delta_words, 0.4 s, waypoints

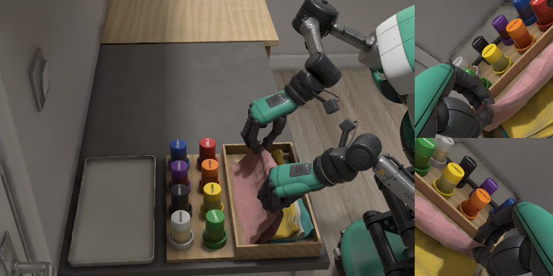R 129 769 926, -15 99 -4, -96 -16 -24, 0, tips 17 43 122, 24 57 125, 6 57 124, -10 43 56, -22 42 51. L 150 763 736, -15 99 3, 97 15 -19, 0, tips 17 -44 121, 24 -57 125, 6 -55 123, -10 -43 56, -22 -42 51. Base. Camera 863, 1 63 78, 100 -1 0

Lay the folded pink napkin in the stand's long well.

R right 16 down 16 away 1 tipnear 1 tipleft 1 open 1t500509497i499493498m500495498r500500500l500500500 L right 17 down 17 away 2 tipleft 1t500492497i499506498m500505498r500500500l500500500 B500500500
